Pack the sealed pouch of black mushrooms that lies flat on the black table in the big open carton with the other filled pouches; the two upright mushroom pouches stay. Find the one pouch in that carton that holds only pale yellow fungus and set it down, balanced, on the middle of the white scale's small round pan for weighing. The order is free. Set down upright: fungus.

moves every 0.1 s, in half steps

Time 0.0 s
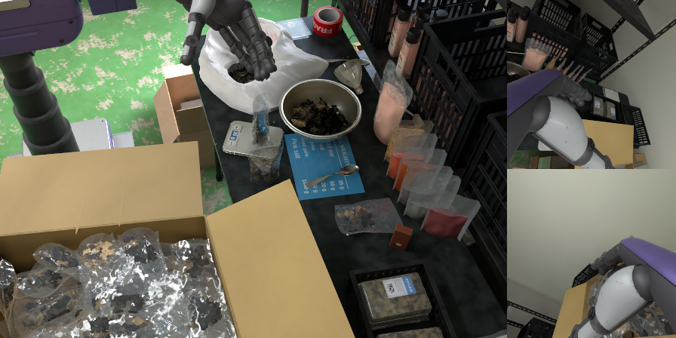C552 R346743435599506510509513401168t526482716i537682718m507683719r478684713l451681680e214837497 L484719493511538408412462474168t526518716i537318718m507317719r478316713l451319680e518718635

R500498503 L500498503
Li499500500m500503500
R500498503 Li496500500m500534497r500518502l500504502
L498498504i493500499m501576474r501572489l503539511
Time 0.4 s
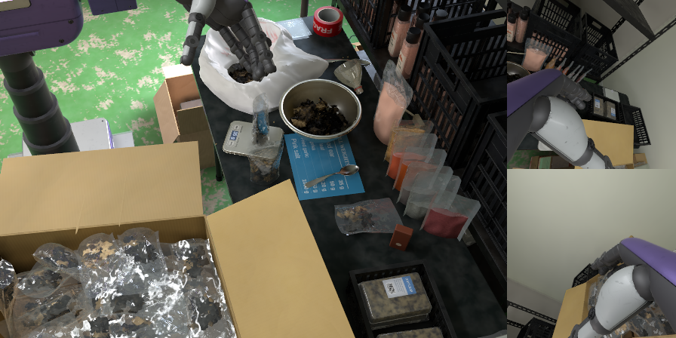C552 R347743435599506510509513401168t526482716i537682718m507683719r478684713l451681680e214837497 L484719493511538408412461474161t526518716i534318718m507344717r478332714l451324683e518718635

Li492500499m503591433r503601448l510593492
Li494499499m503561428r504581408l513602442
Lm503523452r504534429l508559421
Li499500500l501513443
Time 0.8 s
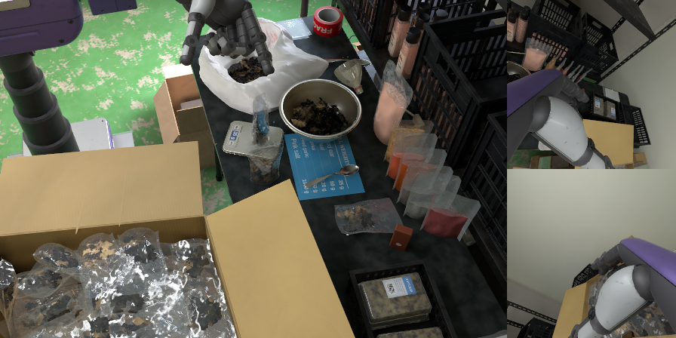C552 R346743435599506510509513401168t526482716i537682718m507683719r478684713l451681680e214837497 L484719494511538408412461474123t526519716i527317717m510423641r482431627l463435629e518718635

Lm500501490l500499481
Lm500500493r500500496l501500496
Lm500500495l501500497
Lr500500496
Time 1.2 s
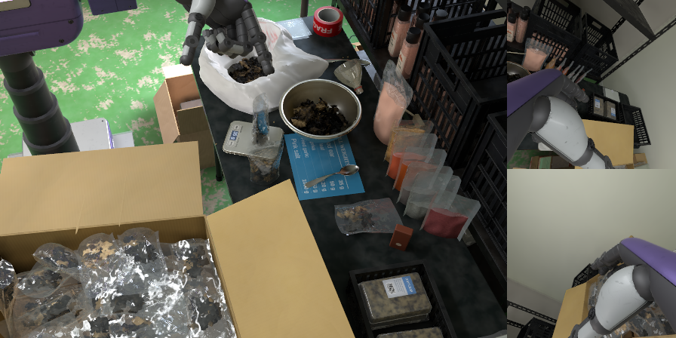C552 R346743435599506510509513401168t526482716i537682718m507683719r478684713l451681680e214837497 L484719493511538408412461474122t526519716i526317717m511424630r483431620l463433607e518718635

Lr500500497l501499498
L498498501t500498501i500502501r500499497l501499498
L491504489503504500500l500499498
L480512475506508501500t500496501i500505501
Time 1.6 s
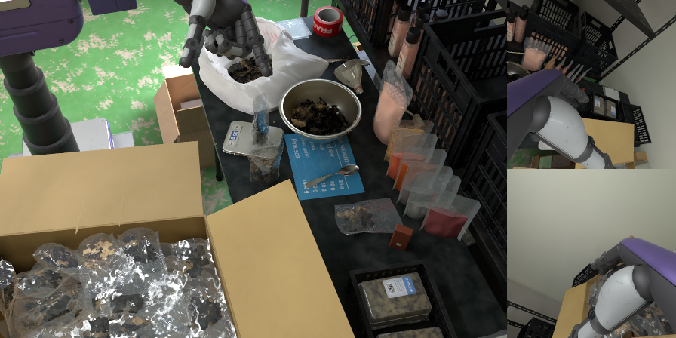C552 R347743435599506510509513401168t526482716i537682718m507683719r478684713l451681680e214837497 L483720492509539408411462475119t527517716i526321718m511424630r483430616l463432604e518717634

L467520457510514500500t500496501i500501500r500499499
L458526442513520500500t500491502i500503501m500500498r500499498l501499499
L451532431514524501500t500497501i500499499m500500499r500500499l501500500
L449536428516526500500t500494500i500501499m500500501
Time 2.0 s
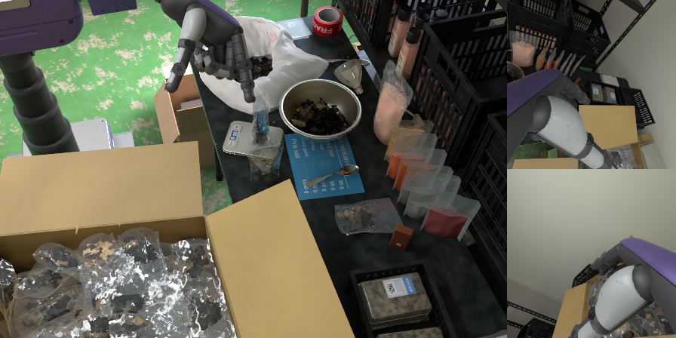C552 R346743435599506510509513401168t526482716i537682718m507683719r478684713l451681680e214837497 L475727480499547412409463482108t527510718i527327720m511424629r483430615l463431604e516707628

L448538427516528500500t500494499i500502499m500500501l500500501e488444435
L446540425514528501500t499493499i499507500
L446542425514526501500t500498499i500505500
L448540427514526501500t500496500i500508500
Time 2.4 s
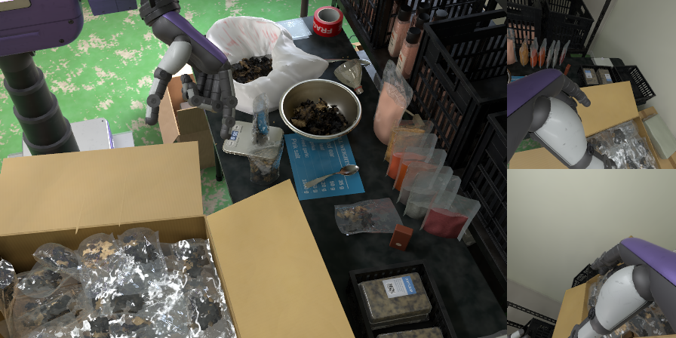C552 R347743435599506509509513401168t526482716i537682718m507683719r478684713l451681680e214837497 L463737463484557420407465494097t526502718i526334720m511424630r483430615l463432605e513695616

L448540427514526501500t500495500i500504500
L449542425513526500500t500491500i500507500e479464411
L449544425511526501500t500490500i500504500
L448546424511526501500i500507500
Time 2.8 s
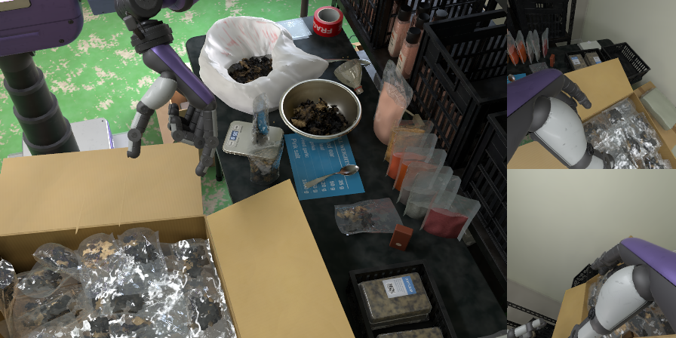C552 R347743435599506509509514401168t526482716i537682718m507683719r478684713l451681680e214837497 L450748445468567433407464508083t527492718i526342720m511424630r483430615l463431605e509685600

L448546427511526501500t500498500i500502500
L449546425511526501500t500493500i500508500m500500496r500499497l501500497e469488396
L449548425511524501500t500498500i500502500m500500501r500499500l501500500e467494393
L451550424511524501500t500491500i500509500m500500501r500500501l500500501e461498390
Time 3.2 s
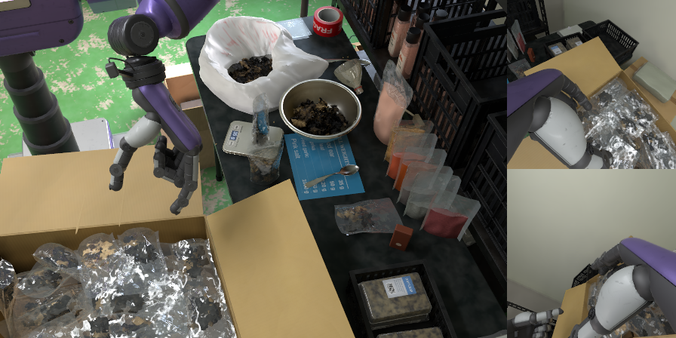C552 R347743435599506509509513401168t526482716i537682718m507683719r478684713l451681680e214837497 L440758431458574447409462519074t527487718i526349720m511424628r483429614l463431603e502680582

L449550425510522502500t500489500i500511500m500500502e460506388
L449550425508522501500t500489500i500511500e457512388
L451552427508522501500t500490500i500510500e453520386
L449554425508522501500t500497500i500504500m500500499r500500499l501500499e450528386
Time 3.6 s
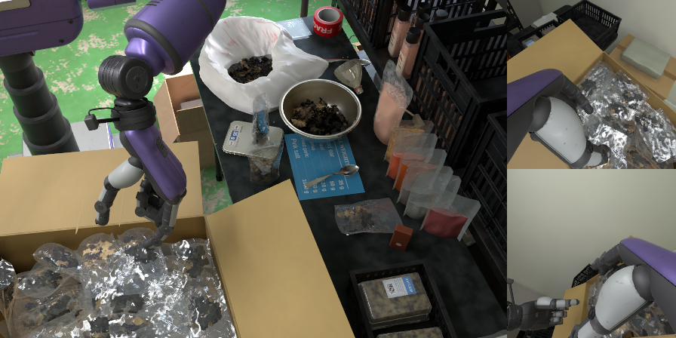C552 R346743435599506509509514401168t526482716i537682718m507683719r478684713l451681680e214837497 L427772414449579466415458531053t527473718i527363720m511424630r483430615l462431605e494681562

L451554424508520501500t500501500i500502500m500500501r499500500l501500500e448536385
L451554427507520499500t500494500i500505500m500500501e443542386
L454552434506518501500t500489500r500500501e444546396
L459544440503514500500t500489500i500506500e452560407
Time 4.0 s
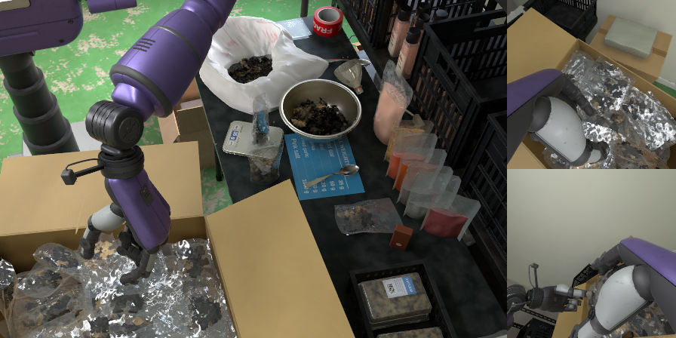C552 R346743435599506509509514401168t526482716i537682718m507683719r478684713l451681680e214837497 L417784399444581483421454540044t527466718i527368720m511424631r483430616l463431604e483686541

L471530459502510499500t500496500i500506500e473578426
L481518477499506498500t499497500i499506500e491588445
L492508491t500497499i500505499m500500499r500500499l500500499e499566467
L497502500494498502500t500489498i501511498m500500495r500499495l500499496e498536481
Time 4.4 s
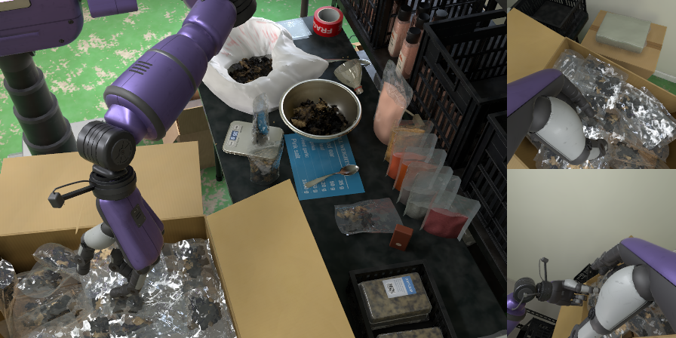C552 R347743435599506510509513401168t526482716i537682718m507683719r478684713l451681680e214837497 L414788394444582487422454543034t527460717i527375719m511424630r483430615l463431604e481698532

Lt499500500i500501500m500499500r500499500l501500500
Lt499503501m500500502r500500502
Lt500505501l500501502
L498498501
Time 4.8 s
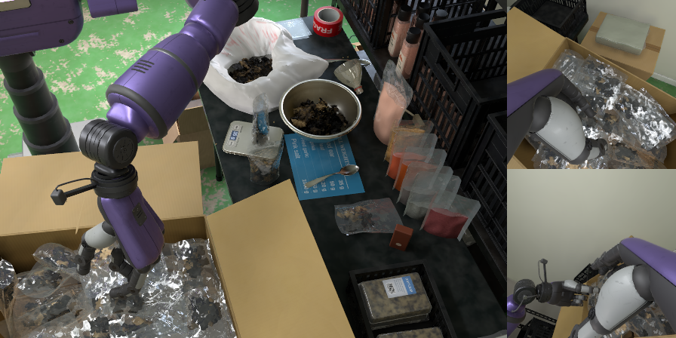C552 R347743435599506510509513401168t526482716i537682718m507683719r478684713l451681680e214837497 L414788394444581485422454543035t526461718i527375720m511424630r483430615l463432604e482699533

hold
L498496504
Ll501500500
hold
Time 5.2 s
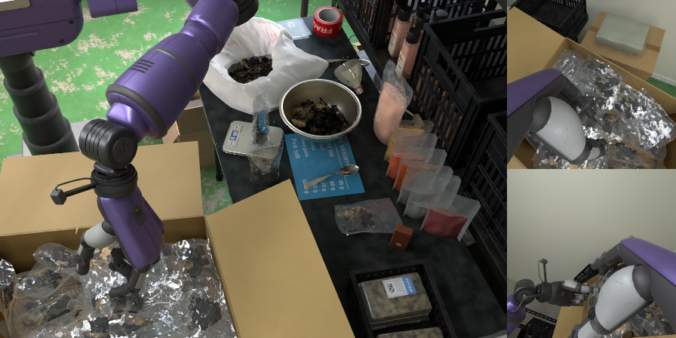C552 R346743435599506510509513401168t526482716i537682718m507683719r478684713l451681680e214837497 L413788395444581485422454543036t527461718i527375720m511424630r483430616l463432604e482699533

hold
L495514504
L491532508500502500500
L488546510
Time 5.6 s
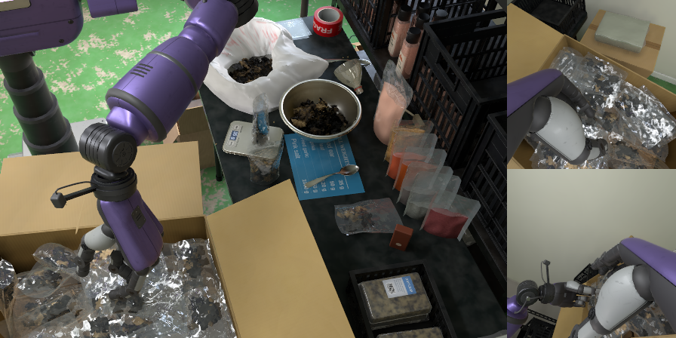C552 R346743435599506510509513401168t526482716i537682718m507683719r478684713l451681680e214837497 L413791395444581486423454544036t527461718i527375720m511424630r483430616l463432604e482700533

L488548510500502500500i500501500
L487544513498502501500
L488538517500502500500t500498500i500503500e490522482
L491524523t500495499i500503499m500500499r500500499l500500499e489512483
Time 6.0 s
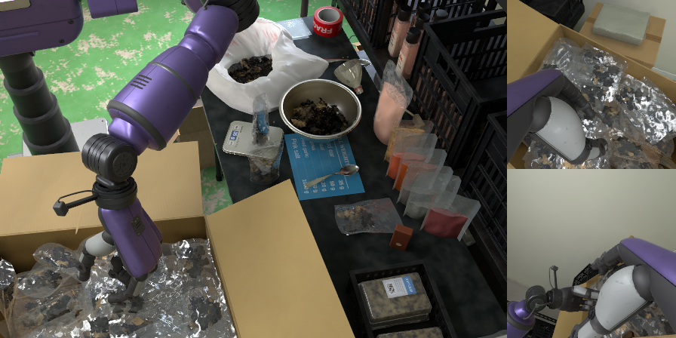C552 R347743435599506510509513401168t526482716i537682718m507683719r478684713l451681680e214837497 L410802398443581487424454545034t527460718i527376720m511424630r483430616l463432604e483702532

L492508528t500496500i500503500m500499500r499500500l501500500e493510488
L494500533t500497500r500500499e496508493
L495502535t500496500i500504500m500500495r500499496l500499496e492496494
L497502525t500497500i499505500m500500501r500500501l500500501e490496490
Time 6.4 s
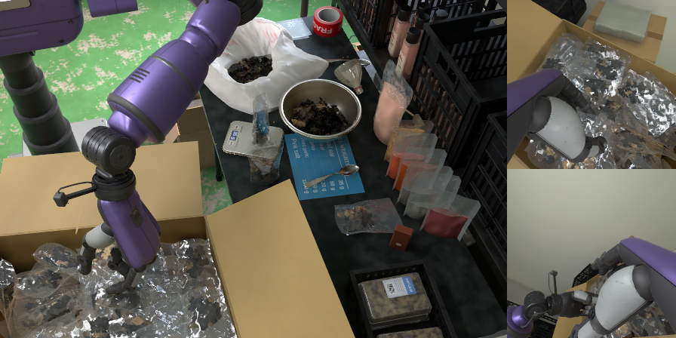C552 R347743435599506510509513401168t526482716i537682718m507683719r478684713l451681680e213837497 L409803403443581486423454545028t526456717i527379720m511423628r483429614l463431603e484699535

L501500517i499502500m500500501r500500501l500500501e490504488
L509496511t500495499i500505499m500500498r500499497l501500498
L512498508t500494500i500507500m500500501r500500501l501500500
L512498505t500501500i499500500
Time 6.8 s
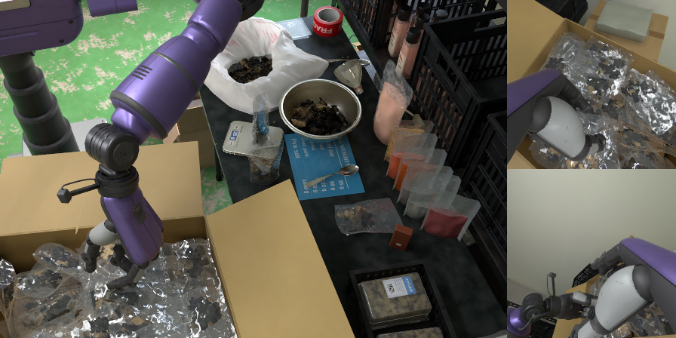C552 R346743435599506510509513401168t526482716i537682718m507683719r478684713l451681680e214837497 L410803405443581486423454545019t527450717i527385719m511424627r483429613l463431602e485698537

L512498505t500499500i500502500m499500500r499500500l501500500
L511496507i499503500m499500501r500500501l500500501
L509496505t500490500i500510500r500500501
L507498505t500490501i500510501
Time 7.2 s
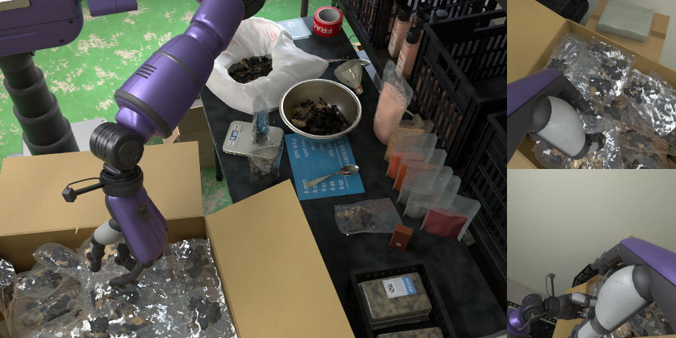C552 R347743435599506510509513401168t526482716i537682718m507683719r478684713l451681680e214837497 L412803406443581487423454545010t527445717i527393720m511424630r483430616l463432604e486698538

Lt500491500i500505500
Lt500497500i500503500
Li500503499r500500499
Lt500498499i501506499m500500496r500499496l501499497
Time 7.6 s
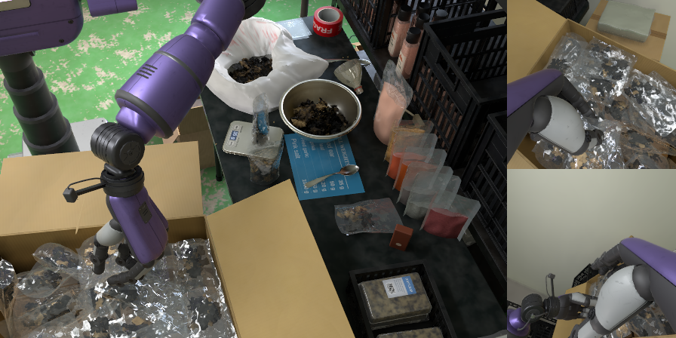C552 R346743435599506510509513401168t526482716i537682718m507683719r478684713l451681680e214837497 L413803406443581487423454545002t527440717i528398719m511424630r483430615l463432604e487698539

L500496503t499496500i500505500m500499500r499500500l501500500
Lm500500501r500500501l500500501
Li500503501
Lt500496500i500505500
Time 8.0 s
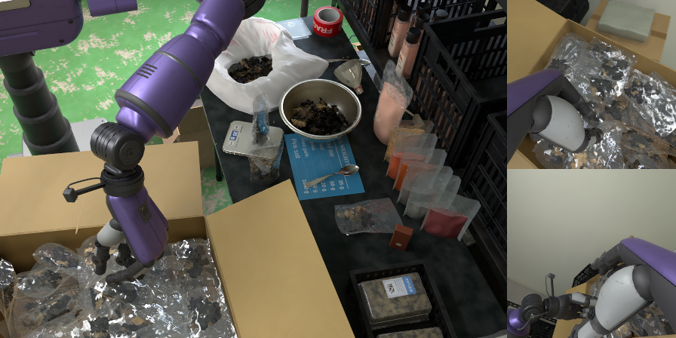C552 R346743435599506510509513401168t526482716i537682718m507683719r478684713l451681680e214837497 L413803406443581487423454545000t526436717i528403720m511424630r483429615l462431604e487698539

Lt500496500i501506500
Lt500496500i501507499
Lt500496500i501507499
Lt501495500
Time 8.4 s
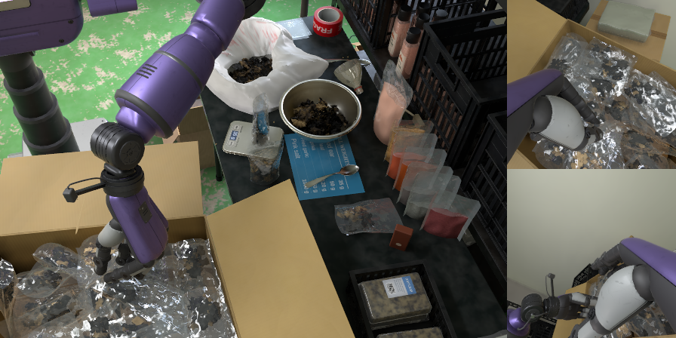C552 R346743435599506510509513401168t526482716i537682718m507683719r478684713l451681680e214837497 L413803406443581487423454545000t525434719i529407721m511424630r483429615l462431604e487698539

Lt501497499i500503499
Lt502492498i501508498m500500498r500500498l501500498
Lt503489497i502511497m500501494r500500495l501499495
Lr500500495l502499495
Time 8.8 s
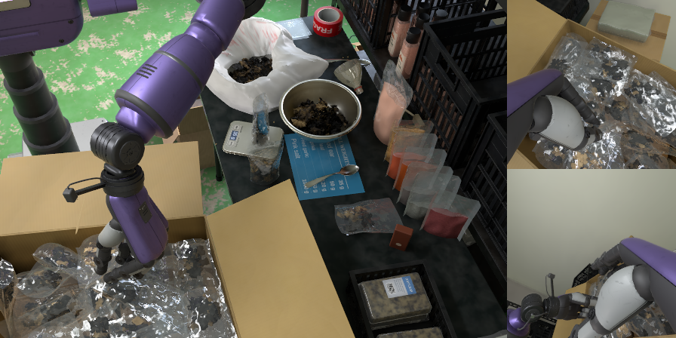C552 R346743435599506510509513401168t526482716i537682718m507683719r478684713l451681680e214837497 L413803406443581487423454545000t524434719i529408720m511425625r483429612l463431601e487698539

Lm501500494r500500495l501499496
Lt503489497m501500494r500499495l501499496
L499498506m500500495r500499495l500499496
Lm500500495r499499495l500499496
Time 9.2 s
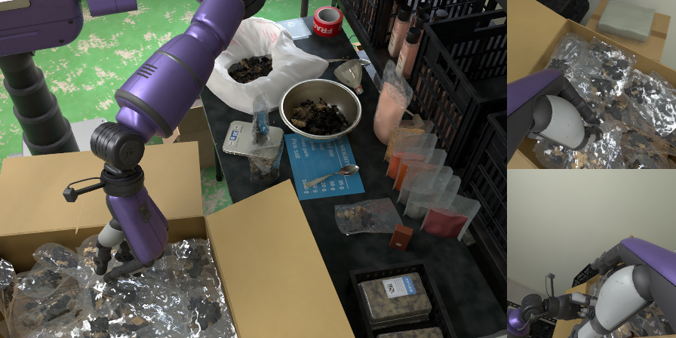C552 R346743435599506510509513401168t526482716i537682718m507683719r478684713l451681680e214837497 L413803406443581487423454545000t525434719i529407721m511425619r483429606l463429596e487698539

Lm500500495r499499495l500499496
Lm500500495r499499495l500499496
Lm500499496r500499496l500499496
Lm500498497r500498497l500499497
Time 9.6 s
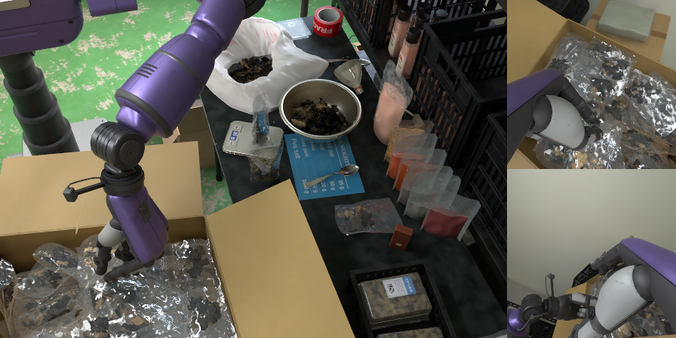C552 R346743435599506510509513401168t526482716i537682718m507683719r478684713l451681680e214837497 L413803406443581487423454545000t525434718i529407721m511424613r483428600l462428591e487698539

Lm500498498
Lm500498498r499497499
hold
L500486503496500501500r499498499
